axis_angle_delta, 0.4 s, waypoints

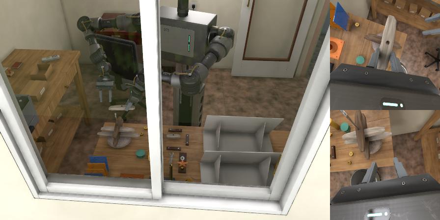R 389 -377 195, 49 23 -84, 43 -90 0, 46. L 471 -160 274, 22 -46 -86, -90 -44 0, 30. Base. Camera 1550 601 1323, -69 -33 -64, -43 90 -1

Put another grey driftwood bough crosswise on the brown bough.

right position: 0.0 0.0 0.0
left position: -0.1 -4.7 -2.2; rotation: -0.10 0.03 -0.99 3.8; gripper: 0.0
base: 0.0 0.0 0.0
